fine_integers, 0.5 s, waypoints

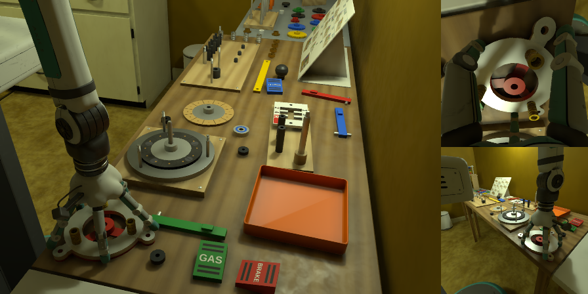R 413 -121 18, 0 0 -100, -50 86 0, 152, tips 0 -84 147, 100 -32 140, 49 68 148, -50 68 147, -100 -33 140. Camera 787 -616 613, -21 80 -56, 96 27 2
41340,-12140,1814,-8195,30317,-15,15241,0,-8416,14737,9971,-3243,14012,4925,6796,14752,-4961,6844,14714,-10002,-3256,13993

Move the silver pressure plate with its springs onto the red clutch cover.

41348,-12105,1955,-8190,30314,-5,15435,0,-8515,14737,9958,-3235,14060,4936,6916,14745,-4969,6955,14708,-9984,-3252,14032
